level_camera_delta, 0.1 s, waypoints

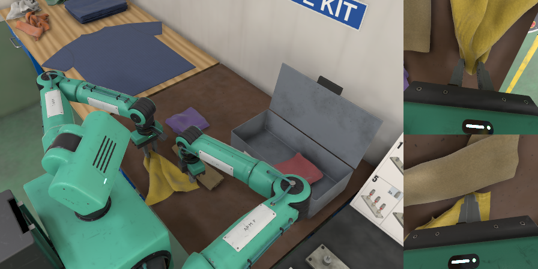R -54 998 750, -1 100 0, 51 0 -86, 0. L -211 955 845, 1 100 0, -79 1 -62, 25. Base. Camera 1012, -1 71 70, 100 2 0

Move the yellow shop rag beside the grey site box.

R499502500499499500500 L500506500500500500514 B499500500
